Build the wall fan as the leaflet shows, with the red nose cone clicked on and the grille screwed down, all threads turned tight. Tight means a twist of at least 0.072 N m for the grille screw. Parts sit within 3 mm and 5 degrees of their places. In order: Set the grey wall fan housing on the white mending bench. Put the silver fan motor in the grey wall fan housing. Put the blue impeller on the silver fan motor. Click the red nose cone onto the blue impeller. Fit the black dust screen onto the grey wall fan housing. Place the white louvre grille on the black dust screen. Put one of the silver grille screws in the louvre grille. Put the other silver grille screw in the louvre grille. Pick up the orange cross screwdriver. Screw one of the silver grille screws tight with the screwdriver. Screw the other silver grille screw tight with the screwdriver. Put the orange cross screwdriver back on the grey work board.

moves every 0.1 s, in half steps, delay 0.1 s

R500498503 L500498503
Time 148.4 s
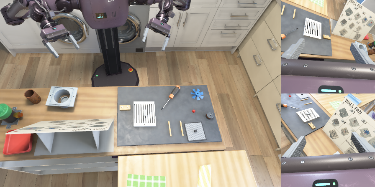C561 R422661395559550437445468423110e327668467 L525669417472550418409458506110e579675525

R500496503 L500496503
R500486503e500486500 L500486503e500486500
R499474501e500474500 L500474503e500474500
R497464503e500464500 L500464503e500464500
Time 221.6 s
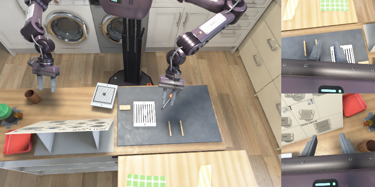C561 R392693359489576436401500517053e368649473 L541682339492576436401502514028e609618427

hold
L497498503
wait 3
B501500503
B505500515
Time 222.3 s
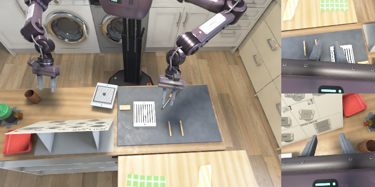C561 R393693359489576436401500517053e368649472 L541682339492576436401502514028e609618427

B511501532
B516501547
B519501556
B519502559
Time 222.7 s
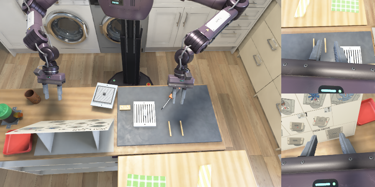C561 R406693344496576435400500506053e369649458 L557682340499576435400502503028e613618432

B518502554
B514501542
B508500525
hold
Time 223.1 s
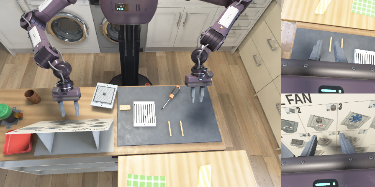C561 R430693325506577436400500491053e376649429 L579683344509577436401501488028e621618447

hold
hold
hold
hold
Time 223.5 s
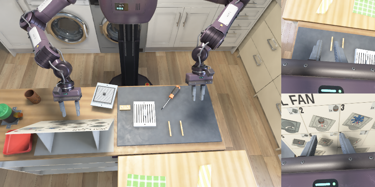C561 R429692326506576436400500491053e376649429 L578682345509576436401502488028e621618447

hold
hold
hold
hold
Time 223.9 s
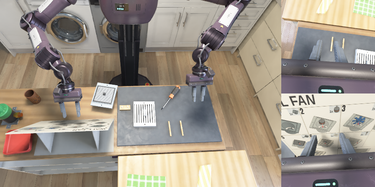C561 R430693325506576436400500491053e376649429 L579682344509577436401501488028e621618447

hold
R519504507500490500503
R544508512500478500500
R567514519500466500500
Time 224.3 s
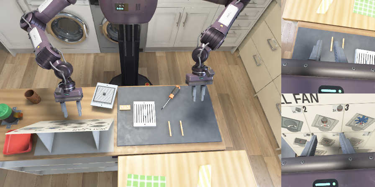C561 R434694327511577437402500483053e376649429 L578682345509576436401502488028e621618447

R584516525500456500500
R596518530500450500500
R598520530499448499500
R600522531499448499500
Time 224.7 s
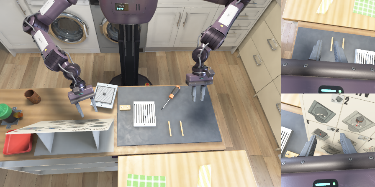C561 R452697331530577443412499453056e378651427 L578682345509576436401502488028e621618447

R597522531500448500500
R596524533501448499500
R596528533501448499500
R593530533500450500500
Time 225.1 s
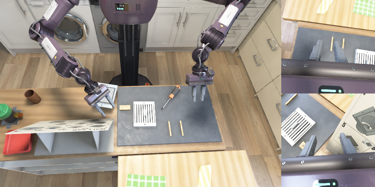C561 R476704339552576462442500419056e388657419 L578682345509576436401502488028e621618447

R590530533500450500500
R587532533500450500500e562518457
R583534532500454500500
R577538532501458499500
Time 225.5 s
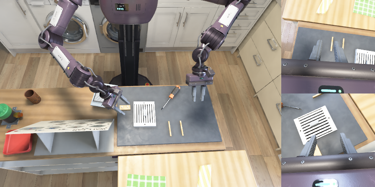C561 R494711345562577482472500404056e397659412 L578682345509576436401502488028e621618447

R569540526499460499500
R553544523500468500500
R539542517500478500500
R522534512500486500500
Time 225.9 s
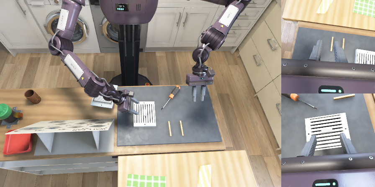C561 R508721350564576499499500400056e410660404 L579682345509576436401501488028e621619447

R507526507
R500514503
hold
hold
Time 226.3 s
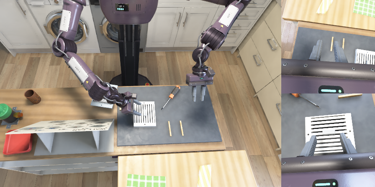C561 R511725351565576502503500400056e415661403 L579682345509576436401501488028e621619447

R497498503
R500500503
R510514501
R521530501
R528536502
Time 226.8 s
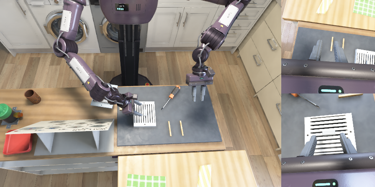C561 R513729351564576502503500400056e418662403 L579682345509576436401501488028e621619447

R528536502
R523532502
R517522502499500499500
R507510504
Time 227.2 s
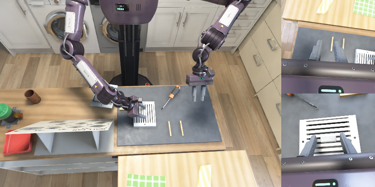C561 R519736351565576502503500400056e424663402 L579682345509576436401501488028e621619447

R500502503
hold
hold
R499498501500500500460
R499498501500500500460
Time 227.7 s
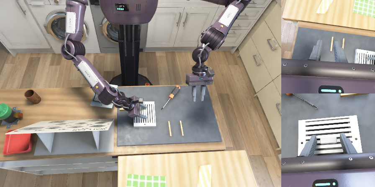C561 R519737351565576502503500400056e425663402 L578682345509576436401501488028e621619447

R497498503500500500460
hold
R497498503500500500460
R497498503500500500490
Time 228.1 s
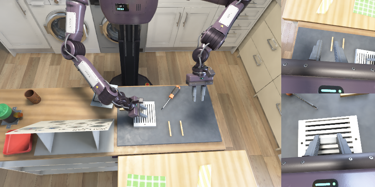C561 R519737351565576502503500400040e425663402 L579682345509576436401501488028e621619447

R497494503500500500490
R497476503500500500490
R493452504
R475434509500502500500
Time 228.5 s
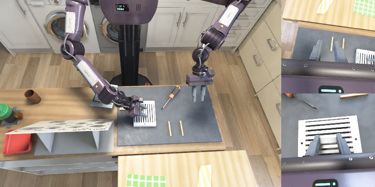C561 R519733351565576502503500400039e424663402 L579682345509576436401501488028e621619447

R454424517e447494513
R433428525499504499500
R417444532501504499500
R408458534501504499500
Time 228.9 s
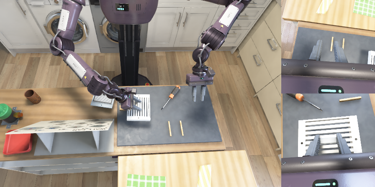C561 R505717356565576499500500400039e406661407 L579682345509576436401501488028e621618447

R405468534500506500500
R402474537500506500500
R402478537501506499500
R402482537501506499500
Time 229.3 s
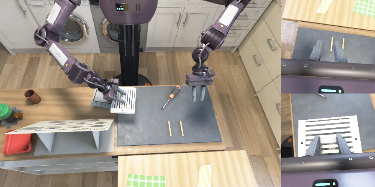C561 R484711363565576496495500400039e387656419 L579682345509576436401501488028e621618447

R399486537500506500500
R401488535500506500500
R403492535500506500500
R406498535500504500500
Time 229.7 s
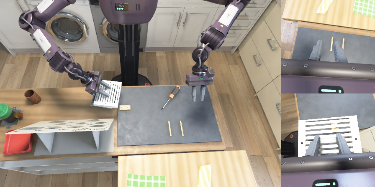C561 R465709370564576493490500400039e375648430 L578682345509576436401501488028e621618447

R410504534501504499500
R423514529500504500500
R440524523500504500500
R464528515
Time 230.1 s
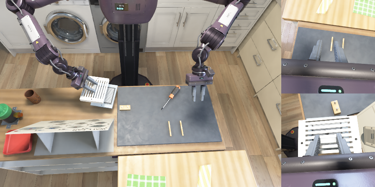C561 R445712377564576491487500401039e364632443 L578682345509576436401502488028e621618447

R482526508500502500500
R494514503
R500504503
hold
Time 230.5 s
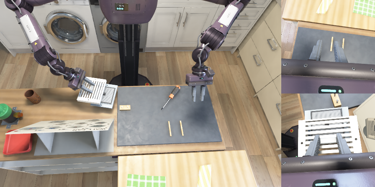C561 R443716377564576491486500401039e364632444 L578682344509576436401502488028e621618447

hold
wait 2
R518502501
R540506499
R552510497
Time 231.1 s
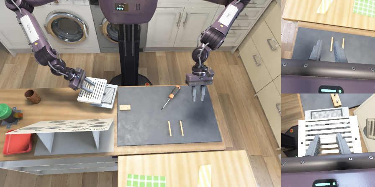C561 R445716377564576491486500401039e365635442 L578682345509576436401502488028e621618447

R555512494
R548512496
R540514499
R524514501
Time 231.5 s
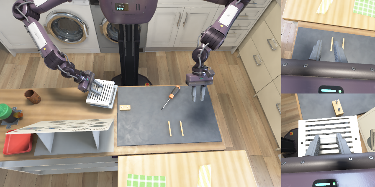C561 R456719376564576491486500401039e369642439 L578682345509576436401502488028e621618447

R509514503
R500514503
R500512503
R500506503
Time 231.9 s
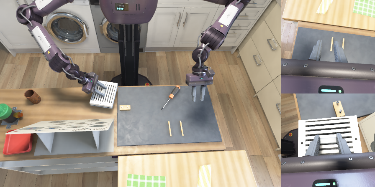C561 R459722376564576491486500401039e371646438 L578682345509576436401502488028e621618447

hold
hold
R499500501500500500515
hold
hold
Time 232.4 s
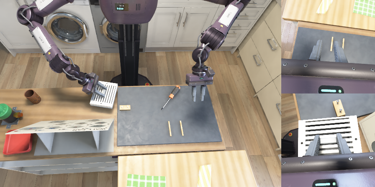C561 R459723376564576491486500401039e371646438 L578682345509576436401502488028e621618447

hold
hold
hold
R500488503
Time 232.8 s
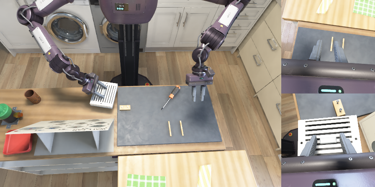C561 R459724376564576491486500401054e371646438 L578682345509576436401502488028e621618447

R500468503
R508458497500504506500
R524458489503512514500
R545472479506522525500
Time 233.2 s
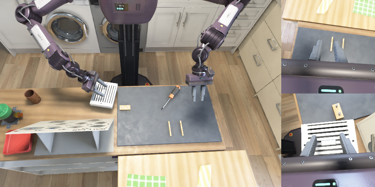C561 R460717375561578490483500401054e370645438 L578682345509576436401502488028e621618447

R560494471511530535500
R570510467512534539500
R573516467515536542500e621538375
R571520471520534540500e633500365
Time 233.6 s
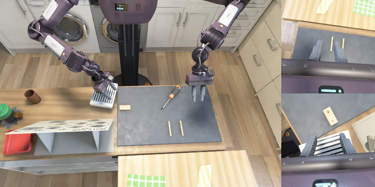C561 R476717367532594486458501409054e391656415 L578682344509576436401502488028e621618447

R570520473521534539500e641462366
R562524478519532535500e634438387
R548526482518526528500e621440422
R531526488513518518500e592460455
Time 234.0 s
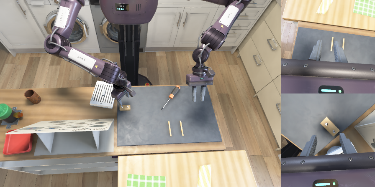C561 R490723361505600497438501422054e419646392 L579682344509576436401501488028e621618447

R515526495506510508500e555482480
R503518500502506504500e525494494
R499506501
hold
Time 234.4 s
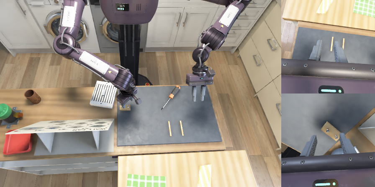C561 R492727360499600500434500425054e427644389 L578682345509576436401502488028e621618447

hold
hold
R499514504500500500468e504496498
R497530503e507492496
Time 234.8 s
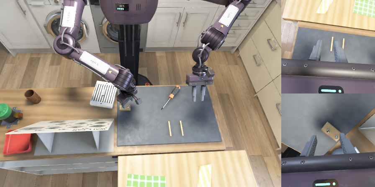C561 R493729361499600500434500425054e427643389 L579682345509576436401501488028e621618447

R499538501e510492495
R499538501500500497500e511496497
R499530501e508500500
R499520501
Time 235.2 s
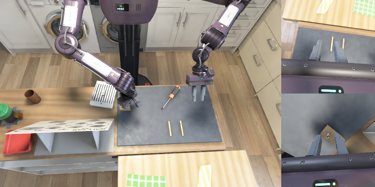C561 R492736360500600500433500425024e428642388 L579682345509576436401501488028e621618447

R499510504
hold
hold
hold
R497498500500500500478
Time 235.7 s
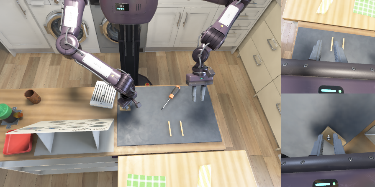C561 R493738361500600500434500425022e429643388 L579682345509576436401501488028e621618447

hold
hold
hold
hold
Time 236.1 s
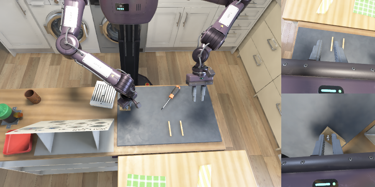C561 R493738360500600500434500425008e429643388 L579682345509576436401501488028e621618447

hold
R497490503
R497474503
R497460503
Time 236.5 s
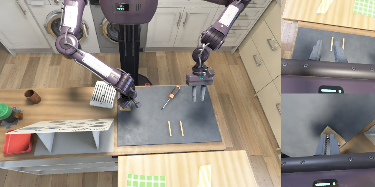C561 R493736360500600500434500425008e428642388 L579682345509576436401501488028e621618447

R494454503e495468487
R490448502e494452483
R482444502e485442483
R466442501e474436487
